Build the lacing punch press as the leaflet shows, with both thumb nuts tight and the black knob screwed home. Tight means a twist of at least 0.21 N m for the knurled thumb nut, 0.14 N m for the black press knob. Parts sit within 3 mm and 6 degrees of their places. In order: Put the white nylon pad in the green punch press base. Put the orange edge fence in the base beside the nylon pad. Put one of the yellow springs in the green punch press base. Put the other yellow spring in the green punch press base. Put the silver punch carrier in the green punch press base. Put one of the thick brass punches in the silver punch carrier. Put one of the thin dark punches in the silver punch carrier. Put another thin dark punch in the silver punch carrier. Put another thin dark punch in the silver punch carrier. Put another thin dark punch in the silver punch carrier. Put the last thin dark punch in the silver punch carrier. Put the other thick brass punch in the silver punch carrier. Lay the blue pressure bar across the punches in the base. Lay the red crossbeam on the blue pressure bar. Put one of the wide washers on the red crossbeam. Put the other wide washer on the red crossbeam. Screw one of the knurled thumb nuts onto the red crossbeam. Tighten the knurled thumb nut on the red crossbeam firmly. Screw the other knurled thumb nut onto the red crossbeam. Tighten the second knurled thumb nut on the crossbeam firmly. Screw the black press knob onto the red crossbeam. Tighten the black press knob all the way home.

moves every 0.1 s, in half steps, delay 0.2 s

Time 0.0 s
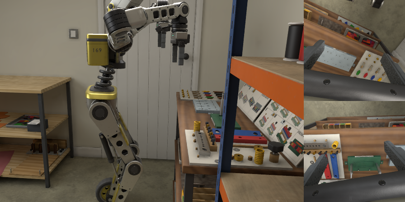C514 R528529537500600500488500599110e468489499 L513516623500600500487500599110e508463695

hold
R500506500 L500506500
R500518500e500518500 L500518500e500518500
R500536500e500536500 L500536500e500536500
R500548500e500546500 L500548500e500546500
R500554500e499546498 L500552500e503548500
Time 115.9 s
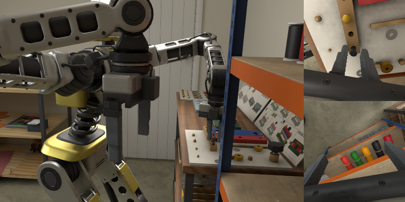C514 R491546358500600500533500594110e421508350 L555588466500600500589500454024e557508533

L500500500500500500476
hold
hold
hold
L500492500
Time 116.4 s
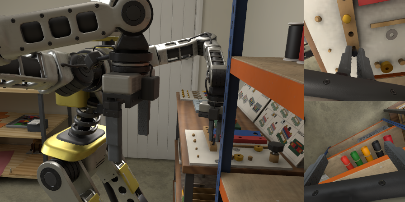C514 R491546358500600500533500594110e421508350 L555588466500600500589500454011e557508534

L500476500
L500460500
L501448502500498500500
L506440515500496500500
L512434538500492500500
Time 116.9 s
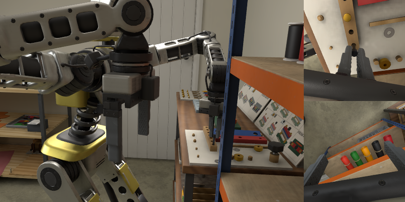C514 R491546358500600500533500594110e421508350 L555583466500600500589500454011e556506534

L521444561500490500500
L528466583500488500500
L534486594501488502500
L536492597503488500500e462508582
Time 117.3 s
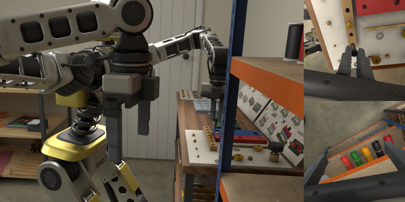C514 R491546358500600500533500594110e421508350 L558570473500600499591500459011e552501544

L535492595502490499500
L533492596502490499500
L534494598502488499500
L534494598500488500500
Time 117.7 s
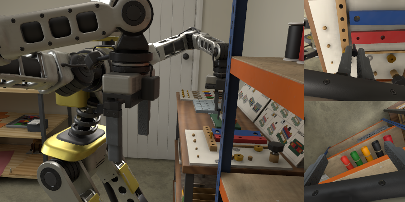C514 R491546358500600500533500594110e421508350 L565568493500600500594500467011e544503562

L533492596500488500500
L535492595503488500500
L535492595503490500500
L535492595500490500500
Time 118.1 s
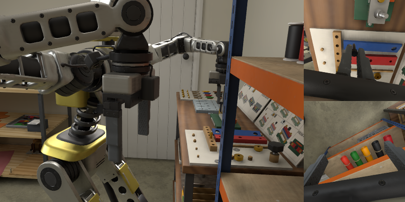C514 R491546358500600500533500594110e421508350 L572566514500600499597500475011e534510576

L535492595500488500500
L535492595502488499500
L533498592502490499500e475510517
L530508584502490499500
